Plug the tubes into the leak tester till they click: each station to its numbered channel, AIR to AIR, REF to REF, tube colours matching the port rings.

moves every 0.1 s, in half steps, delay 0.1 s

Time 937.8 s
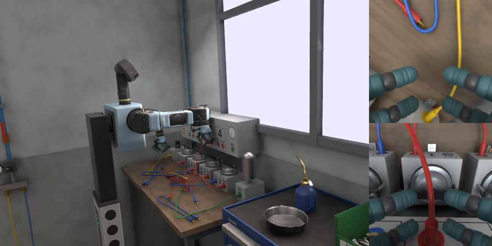C510 R524610678505600502454500589024t518480609i519521609m481520609r481480609e511553601 L446643764500600500406500533023t519519609i519480609m481480609r481520609e376560751

R432468452499502502500e512484457 L486498460500402500500
R410502434497504505500e514498444 L486498460500402500500
R400536422496506509500e513512442 L485498457500402500500
R399558420495506511500 L483498456500402500500
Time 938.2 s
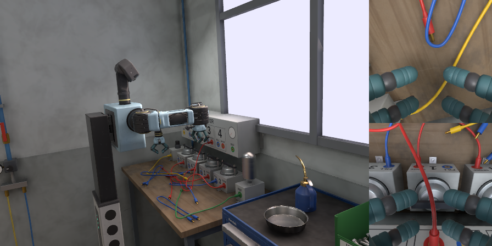C510 R514606671504600502455500589023t518480609i519520609m481520609r481480609e513551594 L444643759499600500402500481023t519519609i519480609m481480609r481520609e374558751

R411562428 L483500452500402500500
R425558439 L483500447500406500500
R449540459 L480500437500422500500
R470522474 L476498430500444500500
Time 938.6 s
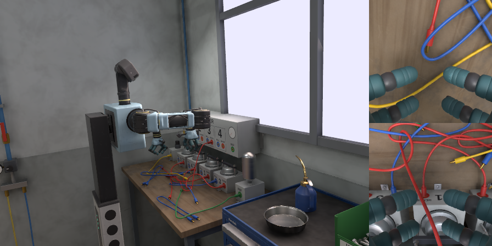C510 R501615661501600501457500590023t518480609i519520609m481520609r481480609e514554586 L441643751499600500424500435023t519519609i519480609m481480609r481520609e372557750

L479498443500468500500
R495502493499500502500 L488498465500484500500
hold
hold
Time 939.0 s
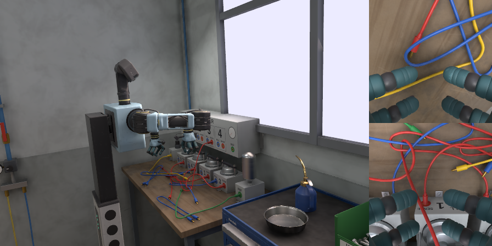C510 R498617659500600500457500590023t518480609i519520609m481520609r481480609e514556584 L439643744499600500438500422023t519519609i519480609m481480609r481520609e370555750

hold
hold
B499500500
B490499500
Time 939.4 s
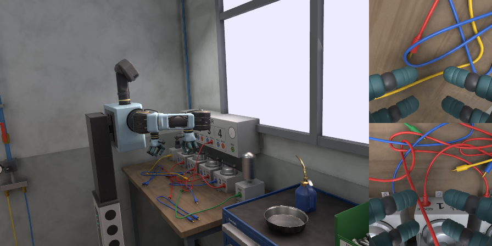C510 R498617659500600500457500590023t518480609i519520609m481520609r481480609e514556584 L439643743499600500438500422023t519519609i519480609m481480609r481520609e370555750

B475498500
B461498500
B455498501
B459498501
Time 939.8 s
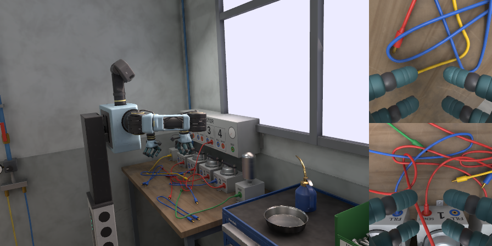C510 R489618654499600500457500590023t518480609i519520609m481520609r481480609e506556579 L429643738499600500438499422023t519519609i519480609m481480609r481520609e362555745

B472498500
hold
L517506506
hold
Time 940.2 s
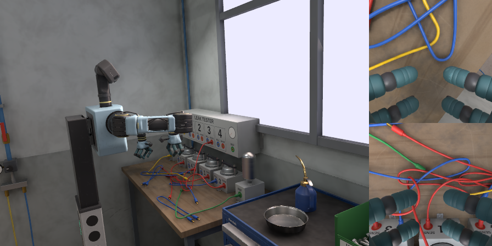C510 R478617648500600500457500590023t518480609i519520609m481520609r481480609e495556574 L419642732500600500438500422023t519519609i519480609m481480609r481520609e351556739

hold
hold
hold
hold
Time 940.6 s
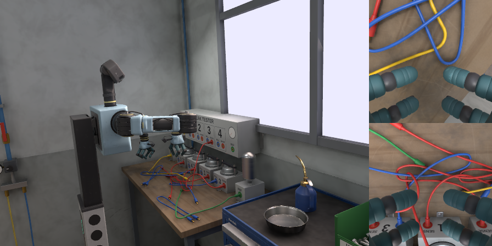C510 R480617649500600500457500590023t518480609i519520609m481520609r481480609e496556574 L421643733499600500438500422023t519519609i519480609m481480609r481520609e352555739

hold
hold
hold
hold
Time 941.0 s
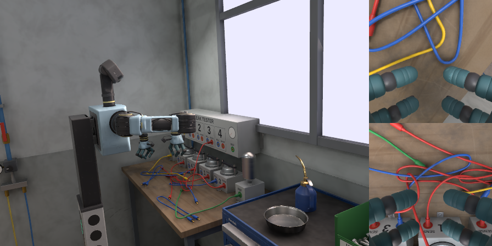C510 R481618649499600500457500590023t518480609i519520609m481520609r481480609e496556574 L421643733499600500438499422023t519519609i519480609m481480609r481520609e352556739

hold
hold
L490522471
L480546446
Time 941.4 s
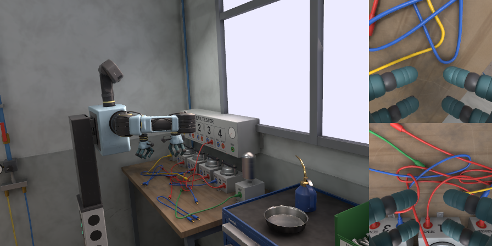C510 R480617649500600500457500590023t518480609i519520609m481520609r481480609e496556574 L420643733499600500438500422023t519519609i519480609m481480609r481520609e351555739

L471562426
L469560423501500498500
L477544442
L486524464
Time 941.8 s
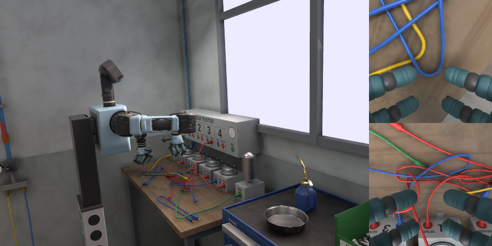C510 R480617649500600500457500590023t518480609i519520609m481520609r481480609e496556574 L416652723499600501438500422023t519519609i519480609m481480609r481520609e352558740

hold
hold
hold
hold
L502520492
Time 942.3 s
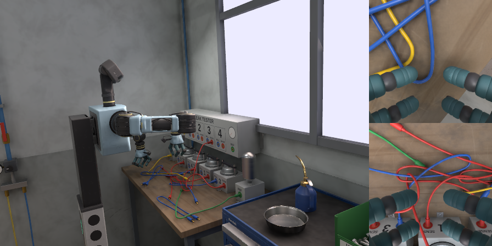C510 R480617649500600500457500590023t518480609i519520609m481520609r481480609e496556574 L415654720500600500438500422023t519519609i519480609m481480609r481520609e353559740

L505542485
L510560480498500499500
L510566480
L507562486
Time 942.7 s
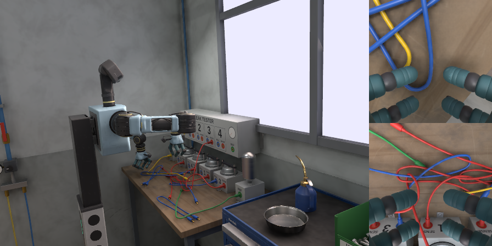C510 R480617649500600500457500590023t518480609i519520609m481520609r481480609e496556574 L416659719500600500438500421023t519519609i519480609m481480609r481520609e355563740

L503556490
L501544494
L500534496
L499520497
